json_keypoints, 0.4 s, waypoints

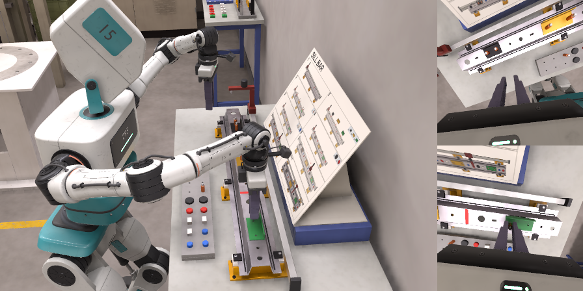R 553 -113 122, 0 0 -100, 23 -97 0, 12. L 337 350 213, 0 0 -100, 0 -100 0, 22. Base. Camera 648 -1070 982, -16 82 -55, 98 18 -3
{"right": {"points": [553.5, -113.4, 242.4, 549.8, -97.6, 122.5, 557.2, -128.4, 122.3]}, "left": {"points": [337.8, 349.6, 332.9, 337.5, 328.8, 212.9, 337.3, 370.4, 212.9]}, "base": [0.0, 0.0, 0.000]}

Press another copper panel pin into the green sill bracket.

{"right": {"points": [554.7, -111.5, 239.4, 551.9, -102.5, 119.3, 556.7, -122.4, 119.5]}, "base": [-0.1, 0.0, 0.000]}
